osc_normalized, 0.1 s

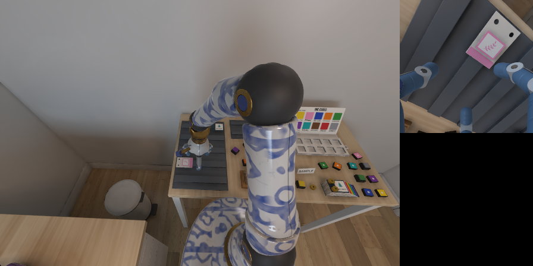R 405 171 75, 1 4 -100, 100 9 1, 80, tips 0 -48 147, 41 24 147, -42 24 147. Base. Camera 16 153 743, 62 1 -78, 2 -100 0

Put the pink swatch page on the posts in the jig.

[0.033, 0.106, -0.024, -0.021, 0.003, -0.046, -0.13, 0.000, 0.000, 0.000, 0.000, 0.000, 0.000, 0.000, 0.000, 0.000, 0.000, 0.000, 0.000]
